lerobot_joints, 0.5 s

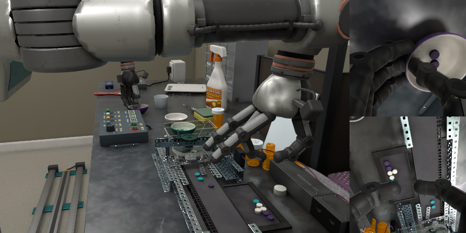R joints 91 53 -89 50 -90 99 2, 619 -524 150, -13 1 -99, -99 9 13, 13, tips 0 -17 129, 23 102 129, 0 14 130, -23 102 129. L joints 96 63 -116 112 -92 58 -17, 460 277 29, 9 -19 -98, 41 -89 21, 0, tips 0 8 144, 23 -3 144, 0 -8 147, -23 -3 145. Torso joints 606. Camera 366 -923 381, 21 92 -32, 98 -22 0
{"right_j1.pos": 91.5, "right_j2.pos": 53.3, "right_j3.pos": -89.4, "right_j4.pos": 50.0, "right_j5.pos": -90.2, "right_j6.pos": 99.3, "right_j7.pos": 2.1, "right_grip.pos": 10, "right_thumb_x.pos": 0.0, "right_thumb_y.pos": -16.5, "right_thumb_z.pos": 128.7, "right_index_x.pos": 23.0, "right_index_y.pos": 102.3, "right_index_z.pos": 128.9, "right_middle_x.pos": 0.0, "right_middle_y.pos": 14.3, "right_middle_z.pos": 130.3, "right_ring_x.pos": -23.0, "right_ring_y.pos": 102.3, "right_ring_z.pos": 128.9, "left_j1.pos": 96.1, "left_j2.pos": 63.0, "left_j3.pos": -116.3, "left_j4.pos": 112.4, "left_j5.pos": -91.7, "left_j6.pos": 58.0, "left_j7.pos": -16.9, "left_grip.pos": 0, "left_thumb_x.pos": 0.0, "left_thumb_y.pos": 8.4, "left_thumb_z.pos": 143.7, "left_index_x.pos": 23.0, "left_index_y.pos": -2.6, "left_index_z.pos": 144.4, "left_middle_x.pos": 0.0, "left_middle_y.pos": -7.5, "left_middle_z.pos": 146.7, "left_ring_x.pos": -23.0, "left_ring_y.pos": -2.6, "left_ring_z.pos": 144.7, "t1.pos": 605.8}

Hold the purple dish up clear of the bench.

{"right_j1.pos": 92.6, "right_j2.pos": 53.4, "right_j3.pos": -91.7, "right_j4.pos": 50.1, "right_j5.pos": -88.8, "right_j6.pos": 98.7, "right_j7.pos": 2.2, "right_grip.pos": 10, "right_thumb_x.pos": 0.0, "right_thumb_y.pos": -17.1, "right_thumb_z.pos": 128.2, "right_index_x.pos": 23.0, "right_index_y.pos": 103.1, "right_index_z.pos": 128.7, "right_middle_x.pos": 0.0, "right_middle_y.pos": 14.5, "right_middle_z.pos": 130.5, "right_ring_x.pos": -23.0, "right_ring_y.pos": 103.1, "right_ring_z.pos": 128.6, "left_j1.pos": 102.5, "left_j2.pos": 64.3, "left_j3.pos": -116.2, "left_j4.pos": 114.5, "left_j5.pos": -87.4, "left_j6.pos": 62.5, "left_j7.pos": -17.3, "left_grip.pos": 0, "left_thumb_x.pos": 0.0, "left_thumb_y.pos": -4.2, "left_thumb_z.pos": 137.2, "left_index_x.pos": 23.0, "left_index_y.pos": 1.2, "left_index_z.pos": 143.1, "left_middle_x.pos": 0.0, "left_middle_y.pos": 3.7, "left_middle_z.pos": 141.9, "left_ring_x.pos": -23.0, "left_ring_y.pos": 2.6, "left_ring_z.pos": 143.2, "t1.pos": 604.9}
